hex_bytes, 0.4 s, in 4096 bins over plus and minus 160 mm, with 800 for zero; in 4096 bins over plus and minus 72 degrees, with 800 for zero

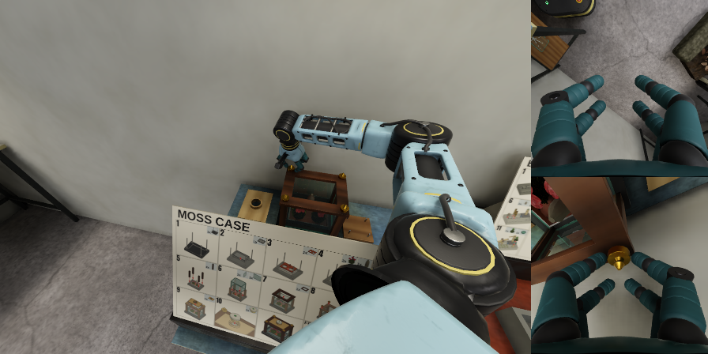R 110 491 580, 21 92 34, -82 -3 57, 28, tips 19 -22 131, 19 22 131, -19 14 128, -19 -14 128. L -551 403 -23, 0 100 0, -84 0 -55, 36, tips 19 26 131, 19 -26 131, -19 -26 131, -19 26 131. Base. Head -39 44. Camera 700, 0 70 72, 100 0 0

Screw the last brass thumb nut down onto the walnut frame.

8458927F0643807349BE08008008008008008008008268178007D7810800800800800800800AE8800800800800800800800800800800800800800800800800800
